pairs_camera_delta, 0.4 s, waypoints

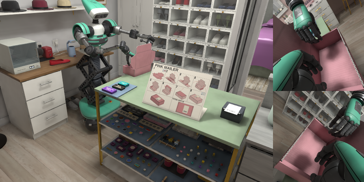R -54 -253 1969, 2 92 40, 70 -30 65, 28, tips 15 25 124, 21 68 125, 4 69 125, -13 68 122, -27 70 109. L 72 -313 2079, -6 93 37, 49 -30 82, 28, tips 15 -26 124, 21 -69 126, 4 -68 126, -13 -68 122, -28 -71 109. Base. Camera 1594, 3 -90 -44

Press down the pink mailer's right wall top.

R: position x=-26 y=+17 z=-23 rotation rx=+2.7 ry=-6.5 rz=+0.4 grip=-1 thumb thumb_x=+1 thumb_y=+0 thumb_z=+1 index index_x=+0 index_y=-1 index_z=+0 middle middle_x=+0 middle_y=+0 middle_z=+0 little little_x=+0 little_y=+0 little_z=+0 | L: position x=+0 y=+0 z=+1 grip=+1 thumb thumb_x=+0 thumb_y=+0 thumb_z=+0 index index_x=-1 index_y=+0 index_z=+0 middle middle_x=+0 middle_y=+0 middle_z=+0 little little_x=+0 little_y=+0 little_z=+0 | base forward=+0 left=+0 turn_left=+0.0
